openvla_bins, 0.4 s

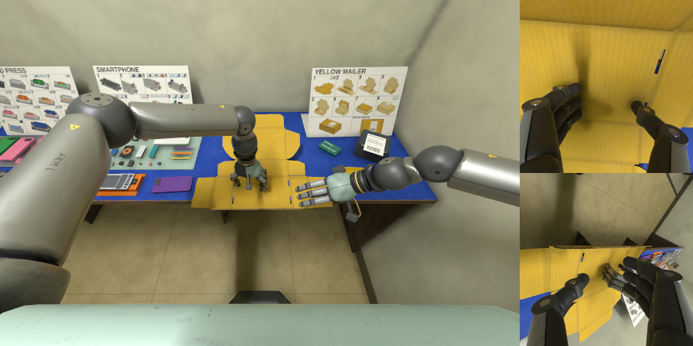R 151 71 601, -67 30 68, -71 0 -70, 50, tips 0 -35 145, 23 33 146, 0 33 147, -23 33 147. L -39 41 754, 3 57 82, -100 2 2, 73, tips 0 47 145, 23 -45 147, 0 -45 147, -23 -45 147. Base. Head 0 52. Camera 641, 0 -61 -79

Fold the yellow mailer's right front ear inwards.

146 143 118 73 128 189 101 128 128 128 128 128 128 128 128 128 128 128 128 128 128 128 128 128 128 151 128 129 129 128 127 128 128 128 128 128 128 128 128 128 128 128 128
